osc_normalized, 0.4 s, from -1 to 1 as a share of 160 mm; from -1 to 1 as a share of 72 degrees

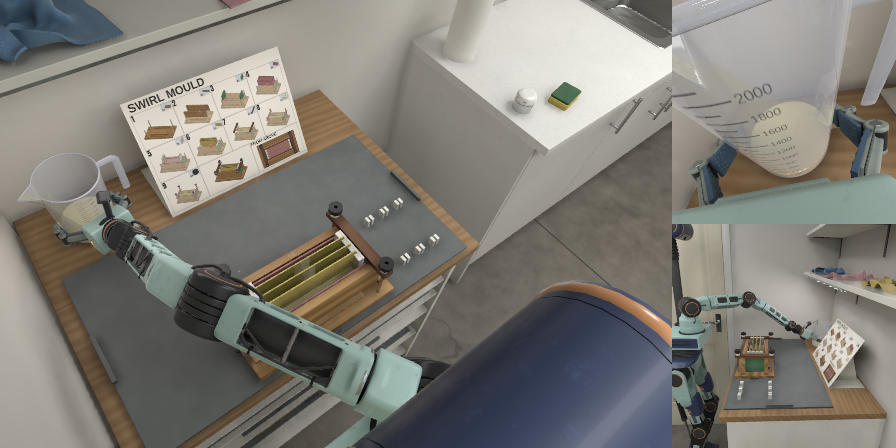R 885 271 49, 88 19 -44, 21 -98 -1, 128. Base. Camera -1 267 1052, 42 -39 -82, -60 -80 8

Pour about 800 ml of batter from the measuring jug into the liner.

[0.002, -0.004, -0.071, 0.000, 0.000, 0.000, -0.73, 0.000, 0.000, 0.000]
